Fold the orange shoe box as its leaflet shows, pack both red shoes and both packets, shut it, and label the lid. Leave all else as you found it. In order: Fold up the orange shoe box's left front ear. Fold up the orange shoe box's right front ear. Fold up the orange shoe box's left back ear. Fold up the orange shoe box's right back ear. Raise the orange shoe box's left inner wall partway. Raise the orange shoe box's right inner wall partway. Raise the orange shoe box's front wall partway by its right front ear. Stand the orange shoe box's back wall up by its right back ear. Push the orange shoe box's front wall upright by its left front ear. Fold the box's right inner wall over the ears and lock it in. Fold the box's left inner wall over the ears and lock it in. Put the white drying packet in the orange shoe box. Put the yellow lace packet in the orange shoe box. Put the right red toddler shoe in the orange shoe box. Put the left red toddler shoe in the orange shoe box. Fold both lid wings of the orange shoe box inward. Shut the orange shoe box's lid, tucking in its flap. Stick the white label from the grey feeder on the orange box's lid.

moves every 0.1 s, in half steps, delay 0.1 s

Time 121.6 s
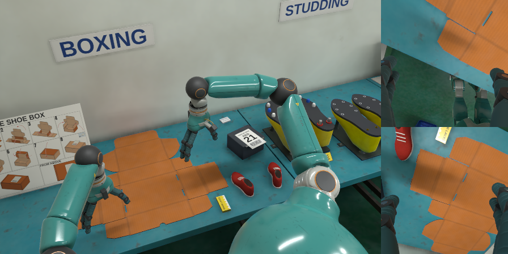C537 R499691469500600500427500432126t500425646i512574647m488574647e570648485 L423710413500600500572500569126t500575645i512426647m488426647e423664340

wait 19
R500494500e498508506 L500494500
R501482498e489516514 L500482500e495506503
R501468498e485514516 L500466500e492504507
R500454500502500501500e483502512 L500456500502500501500e495492506
R500444500e482492506 L503444500e499480507
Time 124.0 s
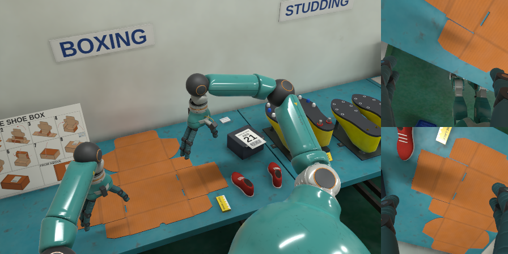C537 R500685469500600500427500432126t500425646i512574647m488574647e567650487 L423704413500600500572500569126t500575645i512426647m488426647e422663341

R502444501e483486502 L501442498e501474508
R502452501e487482500 L500452500e502472507
R500456500e491478498 L500456500e503470505
R500458500e493476497 L500458500e503470502
R501460498e493476497 L500460500e505468504
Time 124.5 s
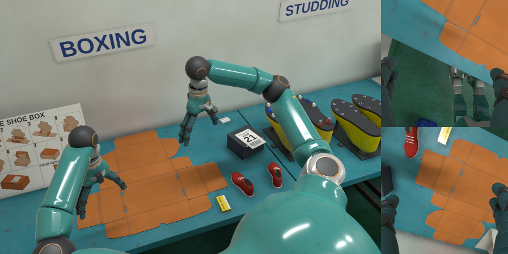C537 R500671469500600501427500432126t500425646i512574647m488574647e564645487 L423690413499600501572500569126t500575645i512426647m488426647e423655342

R500458500e497472495 L500458500e506466502
R497460500e498466493 L500460500e506470505
R499472502e503466493 L499472502e506474502
R499490502498500499500e505478497 L499490502498500499500e504484501
R498504503 L499506502e502502501
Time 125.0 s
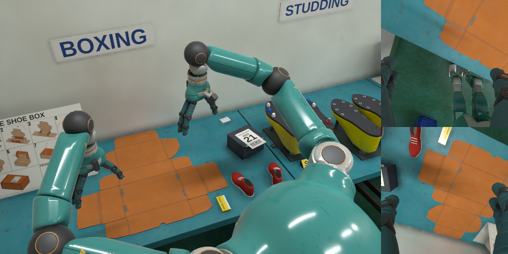C537 R500662469500600501427501432126t500425646i512574647m488574647e564637486 L423680413499600501572500569126t500575645i512426647m488426647e425648343

Le499510504
hold
hold
R501494498
R501496498t500507500i500493500m500493500 L509512492501502498500t500492500i500508500m500508500e499492482
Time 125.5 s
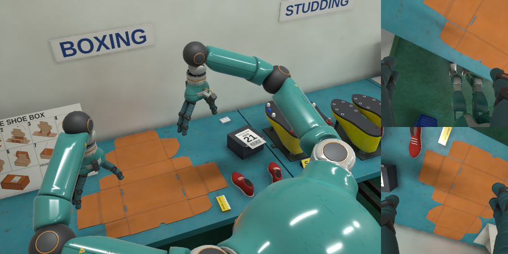C537 R499662469500600500427500432126t500425646i512574647m488574647e564637486 L423681413500600500572500569126t500575645i512426647m488426647e424649344

R500494500t500512500i500488500m500488500 L526542477504506495500t500488500i500512500m500512500e496496453
R500492500t500511500i500489500m500489500 L539564464507508495500t500489500i500511500m500511500
Rt500509499i500490499m500490499 L542576460506510492500t500491500i500511500m500511500
Rt500507500i500489500m500489500 L544576461506510492500t500493500i500511500m500511500
R500498500t500506500i500489500m500489500 L543574462506508492500t500494500i500511500m500511500
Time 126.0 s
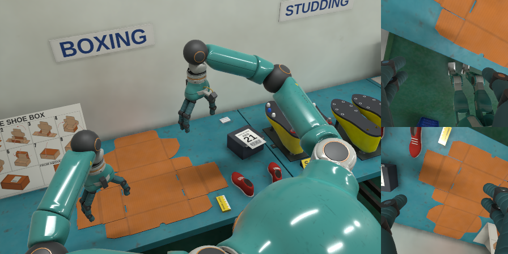C537 R499662469500600500427500432102t500439646i512558647m488558647e564636485 L432696406504600504577494564102t500561646i512442647m488442647e423653329

Rt500506500i500489500m500489500 L543574462506508492500t500494500i500511500m500511500
Rt500507500i500496500m500496500 L541574461506510492500t500494500i500511497m500511497
Rt500507500i500496500m500496500 L535560469505508494500t500493500i500511493m500511493
Rt500502500 L518528484502504497500t500492500i500512487m500512487
Rt500507501i500490500m500490500 L505506497t500491497i500512486m500512486
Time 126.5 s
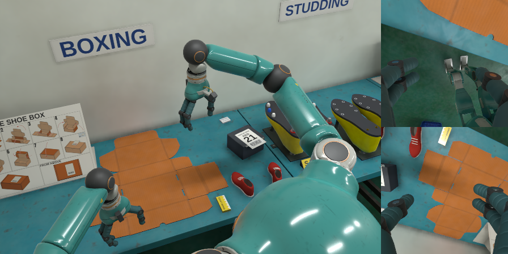C537 R499661469500600500427500432081t500449646i512548647m488548647e564636485 L442714397511599508581486558074t500551646i512460642m488460642e424658318

Rt500503500i500499500m500499500 Lt500491494i500511491m500511491
Rt500504500i500498500m500498500 Lt500491491i500503496m500503496
Rt500501499i500503500m500503500 Lt500490487i500502499m500502499
R499502502500502500500 Lt500489489i500502500m500502500
R496504502502506504500i500502500m500502500 Lt500491493i500502500m500502500
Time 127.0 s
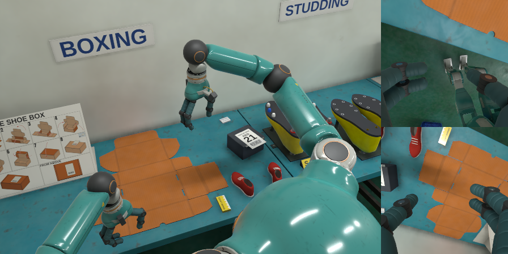C537 R499661470500600500426500432074t500453646i512545647m488545647e564636485 L442714397511599508581486557045t500533632i512471631m488471631e424658318

R492508504505510507500 Lt500498503i500504499m500504499
R489510507507512508500e507500501 Lt500507506i500501500m500501500
R484516510507516511500e509498502 Lt500501499
R482518513509520515500e515498504 Lt500498495
R479520514511524519500 Lt500496495
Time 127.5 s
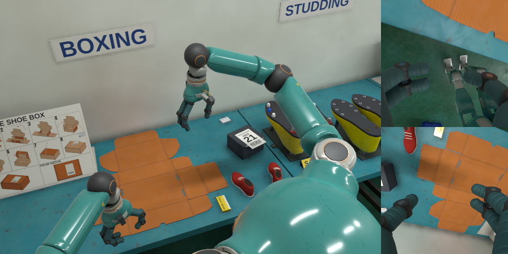C537 R496665472492599507418497443075t500453645i512545647m488545647e566636486 L442714397511599508581486557041t500531631i512473631m488473631e424658318

R476520514513526523500 Lt500497498
R473526514513528526500 Lt500498500
R470524515512528530500e522506507
R469524513509528533500e525502507
R467522509506526538500e527506508
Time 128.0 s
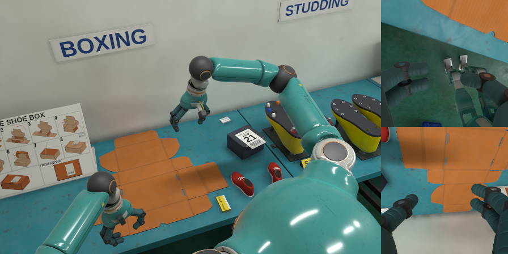C537 R488671476473594521409483462075t500453645i512545647m488545647e571638488 L442714397511599508581486557038t500529630i512473631m488473631e424658318

R468522502503524541500e530510511
R468518495501520544500e531508509
R471516485497516546500e534508509
R474516472490512548500e534512509
R474510459487504551500e534512509
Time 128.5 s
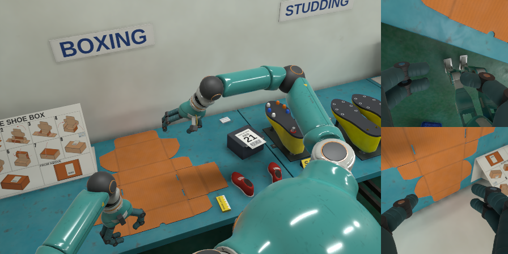C537 R479676474444577529417448479075t500453645i512545647m488545647e579641490 L442714397511599508581486557038t500528630i512473631m488473631e424658318

R467490458493490551500e531508507
R454460471510476549500e522504505
R444434483528468548500e512498502
R446420485541464545500e504496501
R453418478546462542500e504498501
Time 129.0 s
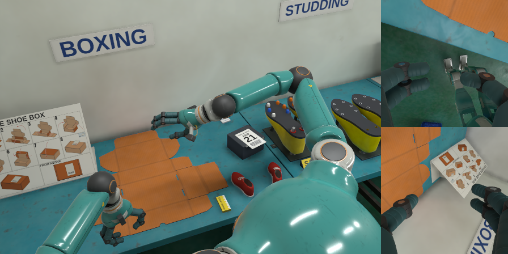C537 R465663465409538518458420456075t500453645i512545647m488545647e584641491 L442714397511599508581486557038t500528630i512473631m488473631e424658318

R467426468550460540500e504500501
R477434456555458537500e504500501
R487446446556458532500e504498501
R497464439559458529500e503498500
R506478435562456524500e503498500
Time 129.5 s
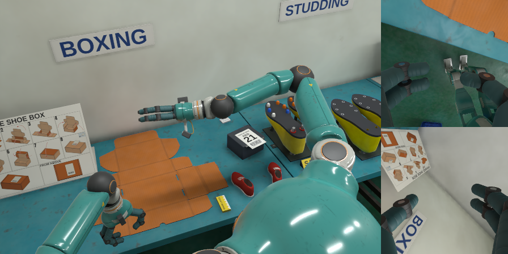C537 R459648454400507493502443418075t500453645i512545647m488545647e585640491 L442714397511599508581486557038t500528630i512473631m488473631e424658318

R513498436565456518500e503500500
R519516438567458515500e503498500
R525538440568458511500e503498500
R534554435569454507500
R546578419570446499500
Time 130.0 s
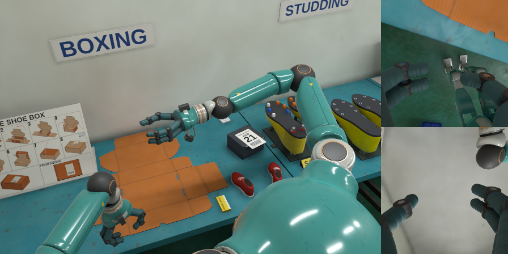C537 R466654434412512453548508412075t500453645i512545647m488545647e585640490 L442714397511599508581486557038t500528630i512473631m488473631e424658318

R563594405567440492500e483498499
R577602410563438489500
R582606430561440487500
R584602452560444486500e477496497
R581596475560448486500e480500499
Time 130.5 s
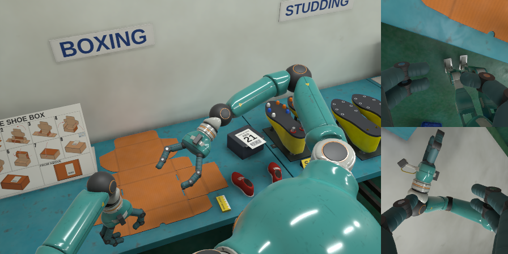C537 R487681413449554433586540467075t500453645i512545647m488545647e580639490 L442714397511599508581486557038t500528630i512473631m488473631e424658318

R575590496557452487500e478500498
R567580512556456488500e481494498
R560568525552460490500e483494496
R552560534549466490500e483496496
R546550539546470491500e483498496
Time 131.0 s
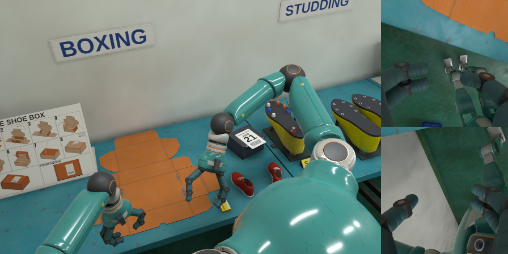C537 R506703418480586454592533522075t500453645i512545647m488545647e576639489 L442714397511599508581486557038t500528630i512473631m488473631e424658318

R536538542542472492500e483498496
R529530541538476494500e485496496
R523522539535480495500e485496496
R520518536531482497500e488496496
R512514533525486497500e490498497
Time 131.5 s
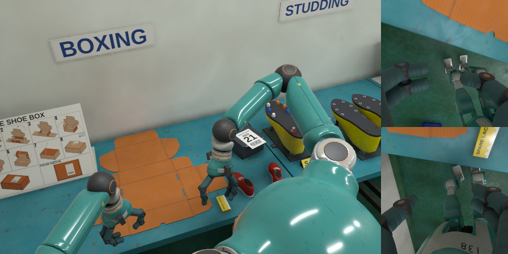C537 R514711429492598483585516550075t500453645i512545647m488545647e573638488 L442714397511599508581486557038t500528630i512473631m488473631e424658318

R509508527521490496500e490500500
R507506521515492497500
R504502514511494499500
R504502508
R503502502503500500500
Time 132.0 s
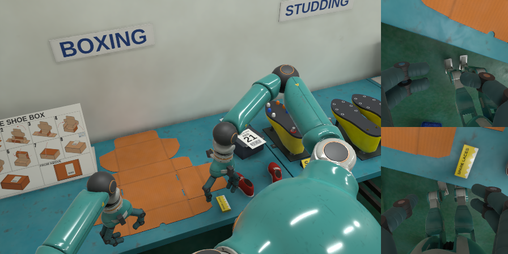C537 R515712435494600495582508557075t500453645i512545647m488545647e571638488 L442714397511599508581486557038t500528630i512473631m488473631e424658318

hold
hold
hold
B502503496
B505510489
B509517481
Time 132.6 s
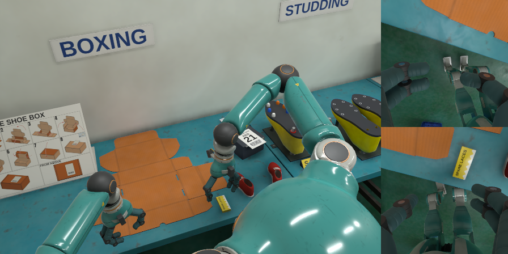C537 R515712435494600496582507556075t500453645i512545647m488545647e571638487 L442714398510599508582487556038t500528630i512473631m488473631e421658320

B512522474
R496500499 B515527469
B517531465
B519533462
B520534460
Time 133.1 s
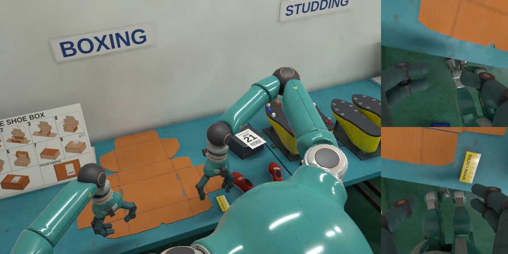C537 R509712436494600497588507547075t500453645i512545647m488545647e570638481 L432714407511599507587487547038t500528630i512473631m488473631e401658333

B519533461
B517530464
B515527468
B513523473
B510517480
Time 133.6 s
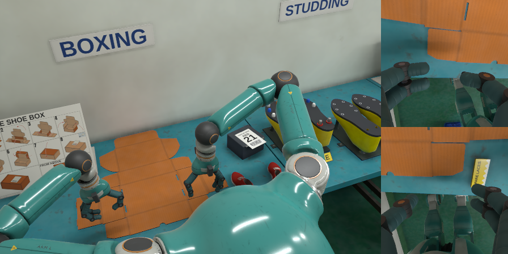C537 R501712438493600498593507535075t500453645i512545647m488545647e568638475 L420714420512599505593486535038t500528630i512473631m488473631e381658350

B506511487
hold
hold
hold
L500500500
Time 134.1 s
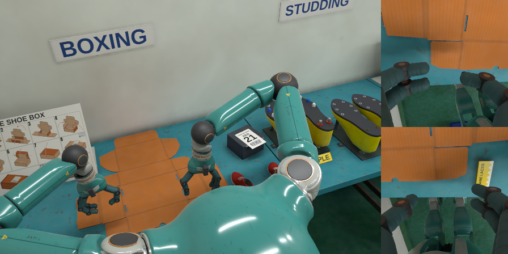C537 R499712439493600498595507532075t500453645i512545647m488545647e567638474 L418714423513599505594486532038t500528630i512473631m488473631e378658353

hold
hold
hold
hold
R503540502
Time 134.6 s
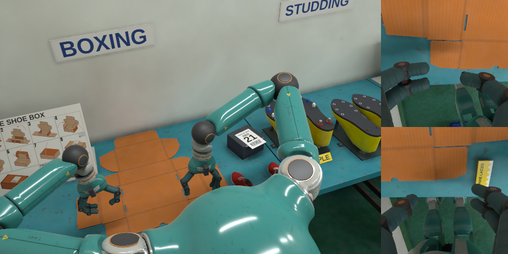C537 R499712439493600498595507532075t500453645i512545647m488545647e567638474 L418714423513599505594486532038t500528630i512473631m488473631e378658353

R506580505500502500500
R509596507
R509588507501502498500e491550511
R506570505e489536507
R506546502
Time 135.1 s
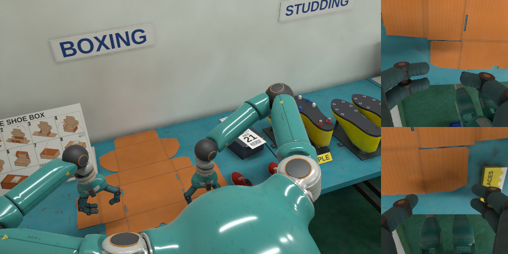C537 R501734441494600498595506531075t500453645i512545647m488545647e565650477 L418714423513599505594486532038t500528630i512473631m488473631e378658353

R521524506
R537508512
R547500515
R543498514t500504497i500496497m500496496
R515486507t500509492i500488486m500488486
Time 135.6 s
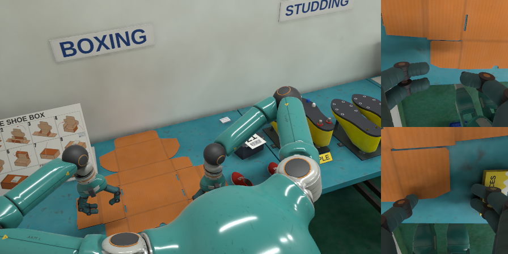C537 R510737443494600498595506531073t500454645i512544646m488544646e575652477 L418714423513599505594486532038t500528630i512473631m488473631e378658353

R484472500t500512486i500488484m500488484
R461470497499500502500t500512487i500490488m500489488
R453476495t500508492i500497495m500497495e459488503
R449486500500500503500i500496499m500497499e456490503
R447492506499500504500t500502499m500497500e456498501
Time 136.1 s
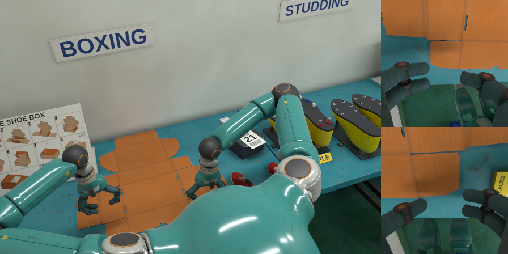C537 R499731443492600498595508531042t500470630i512529631m488529631e568649477 L418714423513599505594486532038t500528630i512473631m488473631e378658353

R444498509t500499505i500495499m500495499
R443506511499500504500t500494504i500498500m500498500
R443510513499500504500t500501499
R448510514499500504500
R468506508t500504497
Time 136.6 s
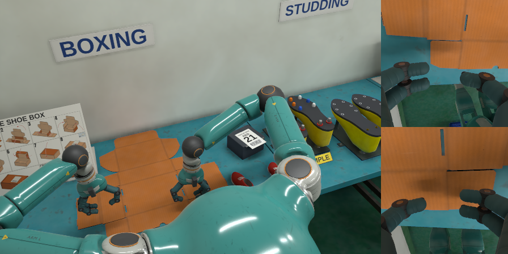C537 R486732446490599497595511531040t500470631i512527631m488527630e557651477 L418714423513599505594486532038t500528630i512473631m488473631e378658353

hold
R500500500
hold
R500504500t500496500i500504500m500504500 L500506500
R502526501 L497540500
